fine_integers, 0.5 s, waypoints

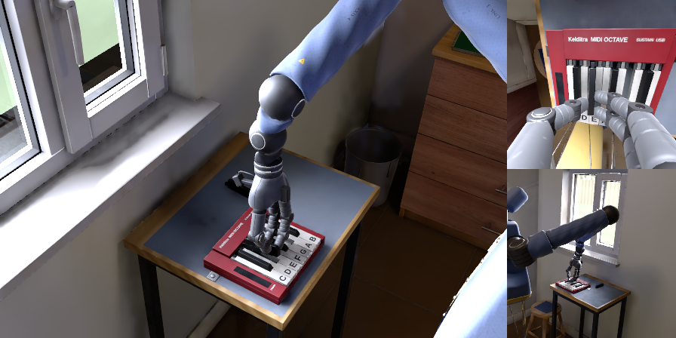R 593 42 69, -19 13 -97, 17 -97 -16, 6, tips 0 -15 176, 15 13 178, -15 14 178. Base. Camera -25 773 1098, 52 -56 -65, -72 -69 2
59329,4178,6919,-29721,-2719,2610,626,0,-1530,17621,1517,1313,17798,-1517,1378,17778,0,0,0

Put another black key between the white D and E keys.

59349,5026,6519,-31419,-3289,2523,0,0,-555,17207,1517,444,17483,-1517,636,17446,5,1,-3
